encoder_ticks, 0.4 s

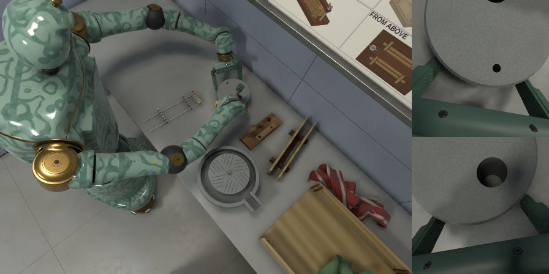R joints 79 1 -72 48 -124 70 -48, 654 58 29, 18 47 -86, 93 -37 0, 110. L joints 86 29 -86 52 -91 74 -86, 665 183 30, 10 -50 -86, -98 -20 1, 110. Torso joints 238. Base. Camera 445 -471 982, 7 39 -92, 99 -15 2
2949,2061,1232,2593,638,2845,1499,110,3027,2382,1067,2638,1016,2886,1067,110,238,0,0,2048

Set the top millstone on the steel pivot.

2962,2062,1240,2626,637,2843,1530,110,3041,2390,1077,2678,1026,2897,1082,110,239,0,0,2048
